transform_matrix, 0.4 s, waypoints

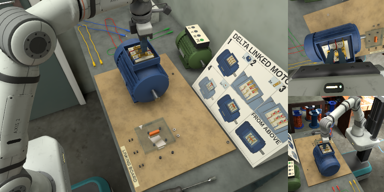R 601 298 240, 0 1 -100, -17 -99 -1, 14. Base. Camera 374 -309 754, 21 59 -78, 92 -39 -5
matrix: 0.985 -0.171 0.003 0.601 -0.171 -0.985 0.008 0.298 0.002 -0.009 -1.000 0.240; gripper: 0.014
base: 0.000 0.000 0.000

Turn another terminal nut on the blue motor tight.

matrix: 0.720 0.694 0.008 0.601 0.694 -0.720 0.007 0.298 0.011 0.001 -1.000 0.240
